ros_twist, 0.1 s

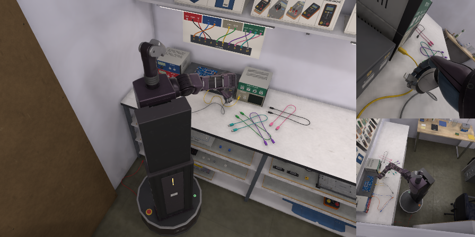R 273 -564 850, 6 -5 -100, -77 -64 -1, 14, tips 16 27 105, 18 53 106, 4 54 107, -11 46 102, -24 48 92. Base. Camera -817 152 2125, 62 -20 -76, -33 -94 -3

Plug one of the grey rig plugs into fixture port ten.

twist: {linear: {x: 0.086, y: -0.071, z: -0.001}, angular: {x: -0.05, y: 0.09, z: 0.16}}
gripper: {position: 0.000}
thumb: {thumb_x: 0.000, thumb_y: 0.000, thumb_z: 0.000}
index: {index_x: 0.000, index_y: 0.000, index_z: 0.000}
middle: {middle_x: 0.000, middle_y: 0.000, middle_z: 0.000}
ring: {ring_x: 0.000, ring_y: 0.000, ring_z: 0.000}
little: {little_x: 0.000, little_y: 0.000, little_z: 0.000}
cmd_vel: {linear: {x: 0.000, y: 0.000}, angular: {z: 0.00}}
